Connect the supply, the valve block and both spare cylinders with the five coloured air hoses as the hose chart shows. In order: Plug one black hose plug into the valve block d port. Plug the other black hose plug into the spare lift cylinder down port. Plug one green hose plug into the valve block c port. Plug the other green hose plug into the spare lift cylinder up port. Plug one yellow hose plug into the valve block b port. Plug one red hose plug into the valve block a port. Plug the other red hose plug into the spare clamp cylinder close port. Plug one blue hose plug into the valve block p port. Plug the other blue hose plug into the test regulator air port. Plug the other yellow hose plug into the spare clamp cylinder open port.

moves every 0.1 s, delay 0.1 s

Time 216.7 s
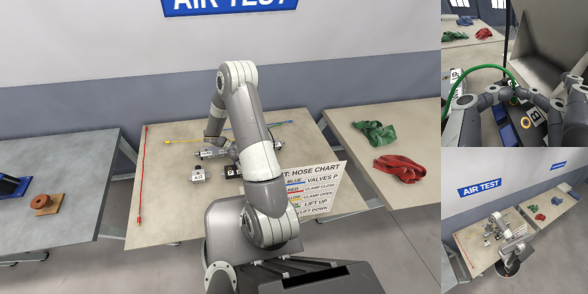C557 R547689350586538466463501407001t500486658i530600674m500510662r470600673e509569352

Rt500513492i500498501m500479486r500498501
Ri500498501m500478485
R499502500t500514492
R500502499t500514491i500501500m500477484
R499504499t500515491i500501500m500476483r500501500
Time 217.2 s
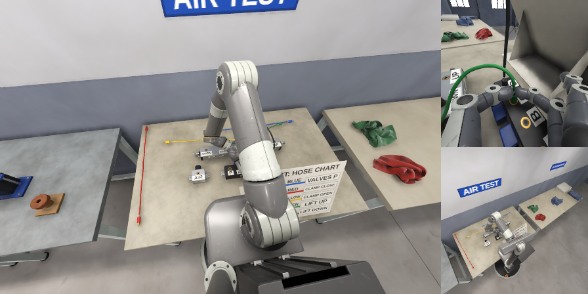C557 R547689350586538466463501407001t500486658i530599675m500510662r470598675e510569352

R498506500
R497507500t500516490i500499500m500475482r500499500
R497507500
R497508500i500498500m500474481r500498501
R498507500t500517489i500498501m500473480r500499501
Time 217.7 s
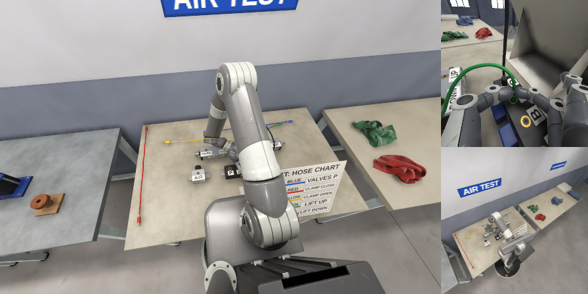C557 R547691350586537466462501407001t500486658i530598675m500510662r470597675e509571352

R498508500
R498510500i500498501r500498501
R498511500
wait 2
R498506501
R498502501
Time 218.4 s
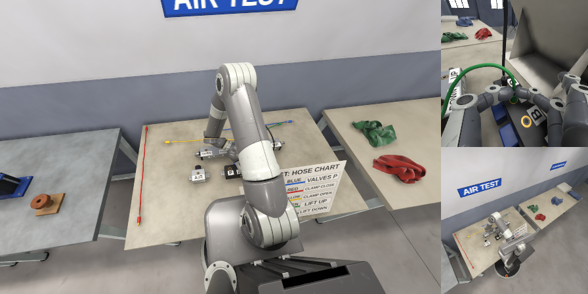C557 R547691350586537466462502407001t500486658i530595676m500510661r470596676e509571353

R498499501
R498498501
R498497501
hold
R499498500
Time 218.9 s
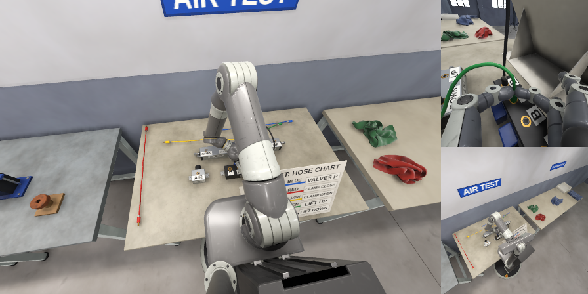C557 R547690350586538466463500407001t500486659i530595676m500510662r470596676e509570352

hold
Rt500517489r500499500
Rt500511493i500507497m500481486r500507497
R498499500t500497498i500520489m500499494r500519489
Rt500489500i500522486m500512498r500519489
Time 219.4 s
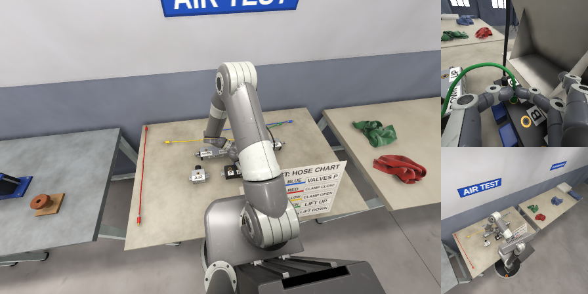C557 R547690350586538466463500407001t500486658i530603673m500510661r470603673e509570352

Rt500487501i500522484m500515499r500516489
Rt500488500m500515501r500515489
Rt500494500m500507501
R497498501t500498499m500501500
R493495503
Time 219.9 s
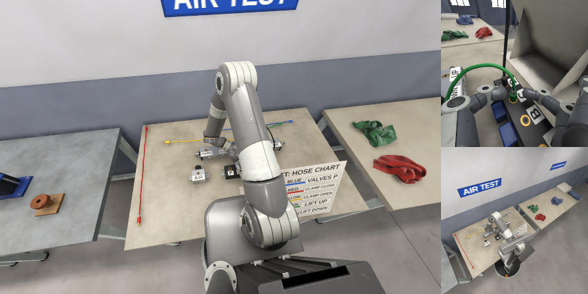C557 R546690350586538466463500407028t500473658i530624657m500525660r470624658e509570352

R486490506
R481485508
R477477509
R474472513e494486489
R474477522503503502500e497490492
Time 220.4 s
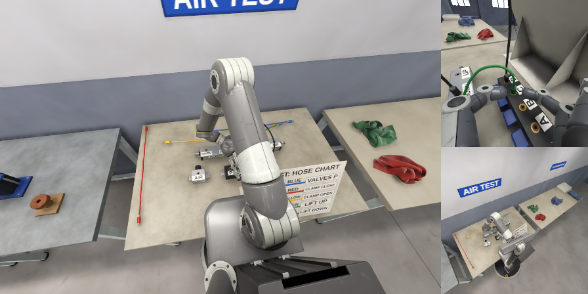C557 R535679355586539466463500407028t500473658i530624657m500524660r470625657e505564347

R476485531507506504500e499495496
R481490534510509505500e504497499
R487492533511511506500e510497501
R494494533512511506500e513498502
R499496534512511506500
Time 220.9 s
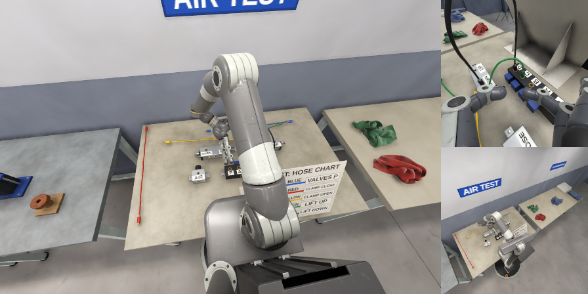C557 R525673372575553461447512416028t500473658i530624657m500524660r470625657e509561346

R505497535512512506500
R511499535512513505500
R518501533512513505500
R522502530512513505500
R526503527511513504500
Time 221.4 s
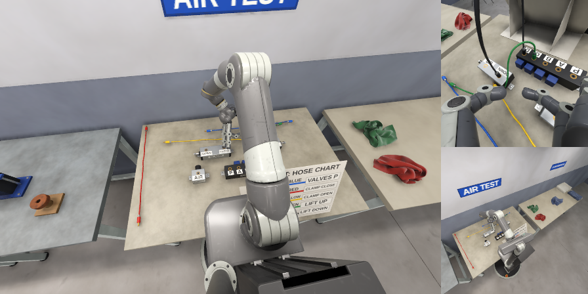C557 R532673391559569458427523436028t500473658i530624657m500524660r470625657e519562349

R528504525510514504500
R529505523510514504500
R530506521510514504500
R529506518510515503500
R529506518509516503500
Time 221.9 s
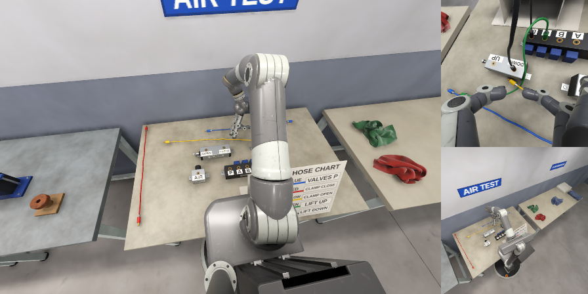C557 R547676403542580457411527464027t500473658i530624657m500524660r470625657e532565352

R528506517509515503500
R528507515509515503500
R527507514508516503500
R526506514508516503500
R525507514508516503500e526507500
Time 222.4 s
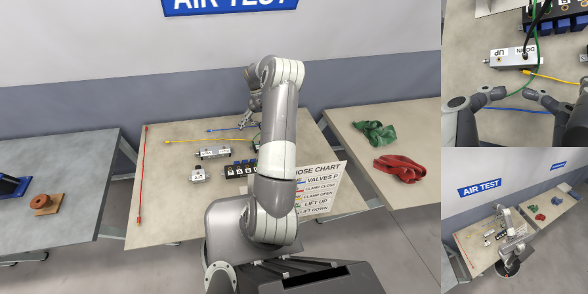C557 R562680412525588460403525497027t500473658i530624657m500524660r470625657e544570354

R524506512508516502500
R524506511508516502500
R522507511508516502500
R521507511508516502500
R520507511508516501500
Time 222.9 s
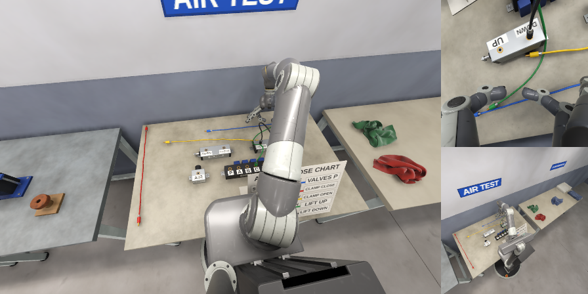C557 R574684419510594467407520531027t500473658i530624657m500524660r470625657e556574354

R519507510508516501500
R519507509508516501500
R518506509507517500500
R517507509507517500500
R516508509508516500500
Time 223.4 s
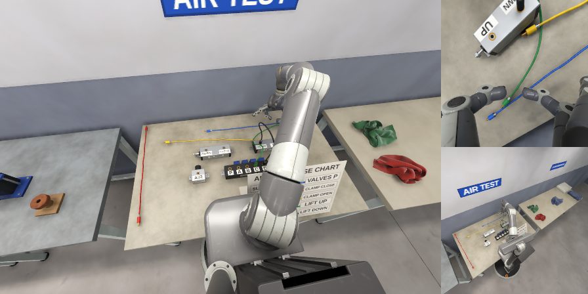C557 R584689424500598479422513561027t500473658i530624657m500524660r470625657e563577353

R515508508508516499500
R514507507507516499500
R513508508507516499500
R513509508507517498500
R513510507507516498500
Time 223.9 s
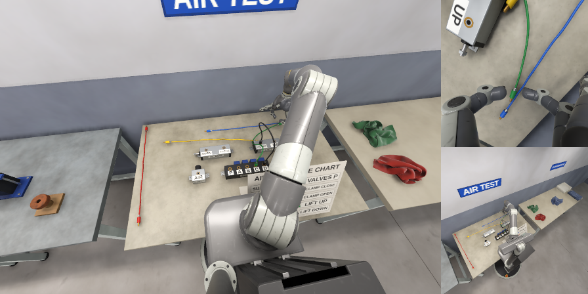C557 R592693429498600492446506584027t500473658i530624657m500524660r470625657e568578351

R511510506506514498500
R509511506505511498500
R506512505503507499500
R504511503502503499500
R502507502
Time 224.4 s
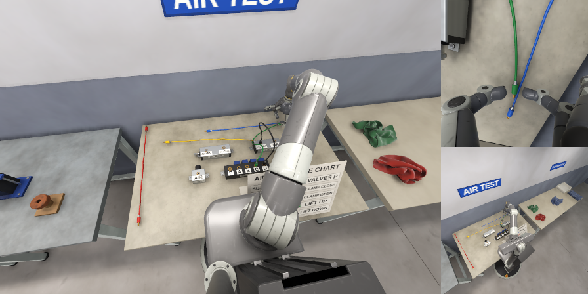C557 R596699432500600499462500592027t500473658i530624657m500524660r470625657e569580352

R501503501
R500501500500500500500
R500500500
hold
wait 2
R491503494
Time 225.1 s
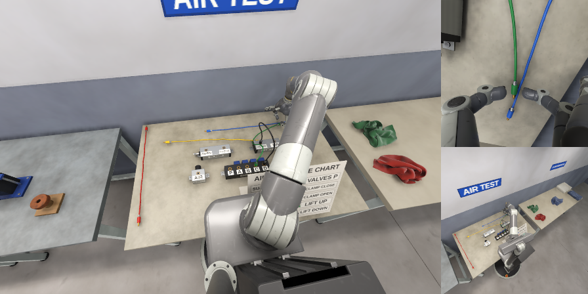C557 R596700432500600500462500592027t500473658i530624657m500524660r470625657e569581352

R482507488
R477510485
R477512485
R483514487
R490514492
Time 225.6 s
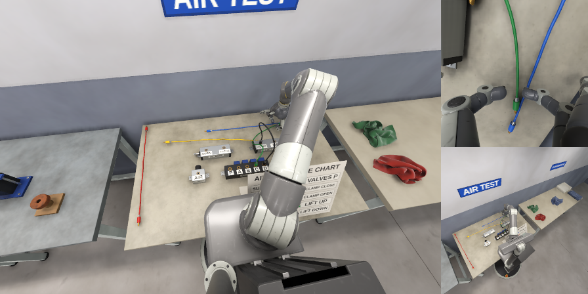C557 R586705426500600500462500592027t500473658i530624657m500524660r470625657e566575351

R495513496
R498510498
R501505498
R503502497
R508501494
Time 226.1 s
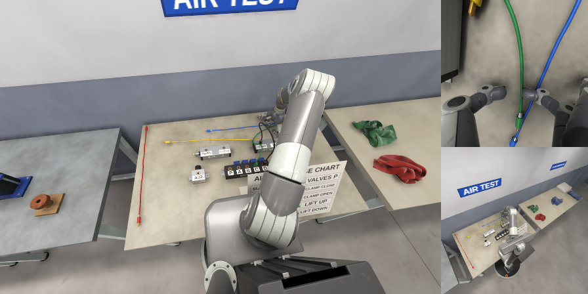C557 R585710424500600500462500592027t500473658i530624657m500524660r470625657e566577352

R513501493
R516501492m500501501
R515501493
R509501496
R504501498
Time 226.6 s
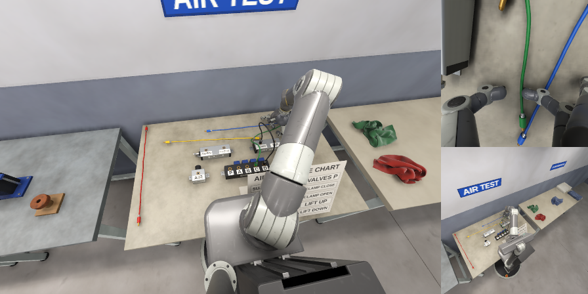C557 R591710421500600500462500592027t500473658i530624657m500524659r470625657e570576350

hold
R501501500
Rm500501502
hold
hold
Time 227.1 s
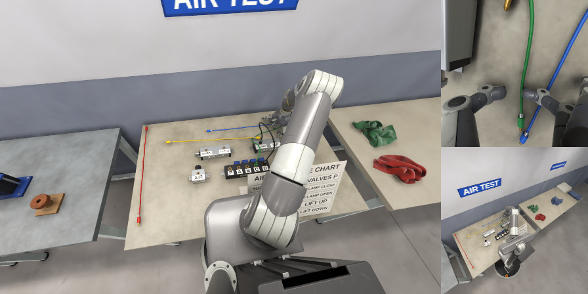C557 R592711420500600500462500592028t500473658i530624657m500524660r470625657e570576350

R504497502500499500500
R508493505500498500500
R515491510500495500500
R521491514500492500500m500499499
R522495515500492500500
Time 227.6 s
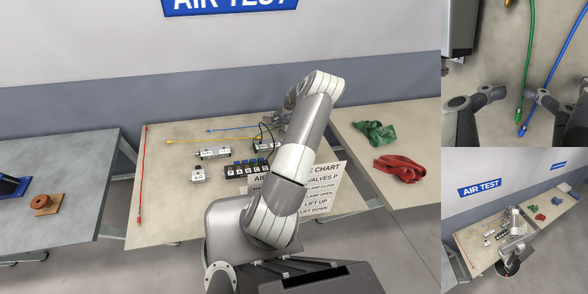C557 R597707424500600500456500590029t500473658i530624657m500525661r470625657e573579350

R519499513501493500500
R512500508501496500500
R505499504
R501500501500499499500
hold
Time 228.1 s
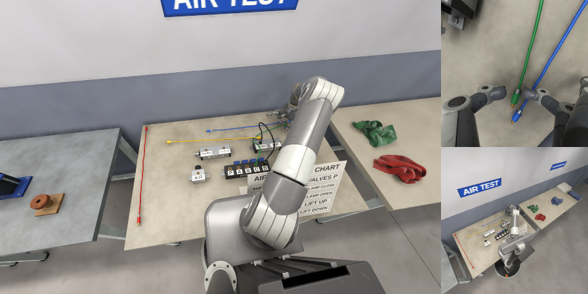C557 R604707428500600500449500586028t500473658i530624657m500524660r470625657e575584350

R500500500500500500500
hold
hold
R502502501500507500500
R503505502500513500500
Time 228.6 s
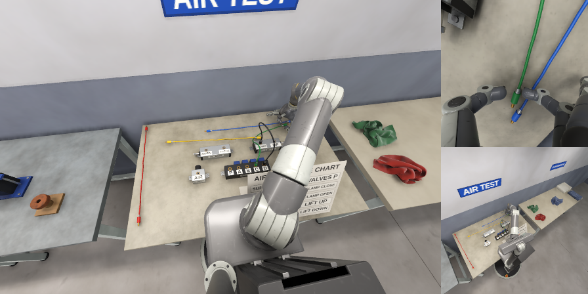C557 R604707428500600500450500586028t500473658i530624657m500524660r470625657e575584351

R502507502500510500500
R500509501
R500508500
R501506500
hold
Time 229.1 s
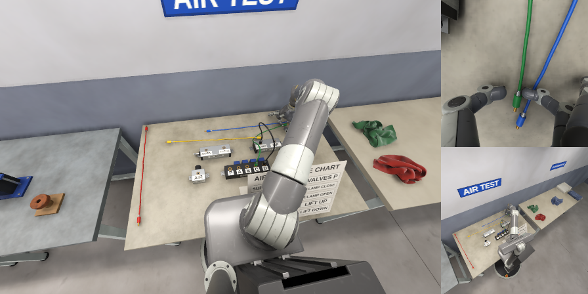C557 R605711429500600500460500592027t500473658i530624657m500524660r470625657e575587352

R501503499
hold
hold
Rt500505501m500496501
hold
Rt500504500
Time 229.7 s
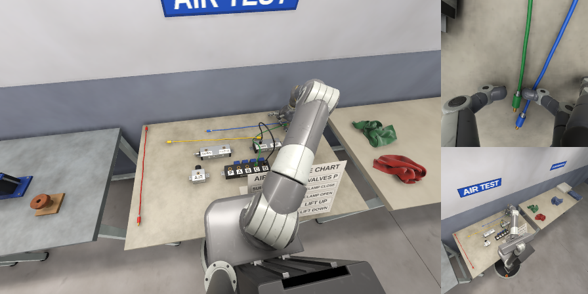C557 R605711429500600501460499592023t500476658i530624657m500523660r470625657e575587352

R500503499t500504500m500495500
Rm500495500
Rt500503500m500495500
Rt500503500m500495500
Rt500503500m500495500
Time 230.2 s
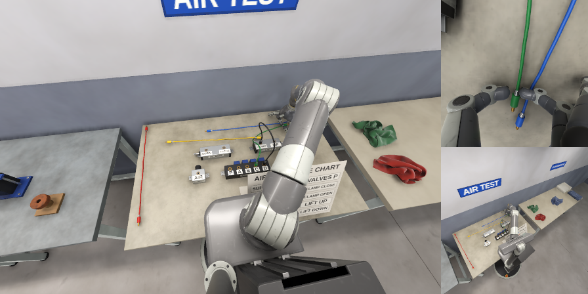C557 R605711430500600501460499592015t500480658i530624657m500518660r470625657e575587352

Rt500504500m500495500
Rt500504500
Rt500504500m500495501
Rt500499499m500500501
Rt500504497i500497503m500492496r500497502
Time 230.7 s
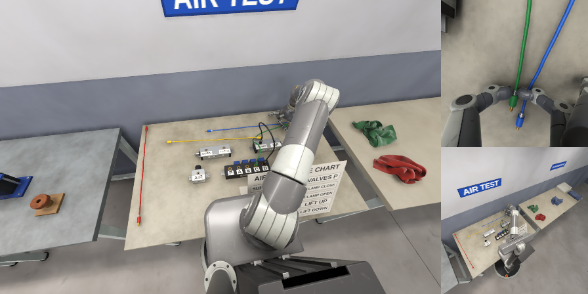C557 R605710430500600501460499592008t500484658i530624657m500515660r470625657e575587352

Rt500509494i500494505m500484491r500494505
Rt500513493i500493506m500479488r500493506
Rt500510494i500492506m500483491r500492506
Rt500508496i500492506m500487494r500492506
Rt500506497i500492506m500490496r500492506
